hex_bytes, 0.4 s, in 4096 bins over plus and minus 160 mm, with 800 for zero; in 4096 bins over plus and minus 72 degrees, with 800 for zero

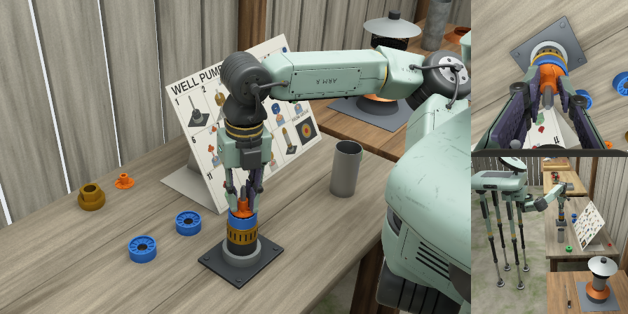R 22 596 746, 0 100 0, -96 0 -29, 23. Base. Camera 740, 1 56 83, 100 -2 0

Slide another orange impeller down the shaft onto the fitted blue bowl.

8018006FA7FC7FB801B6A800800800
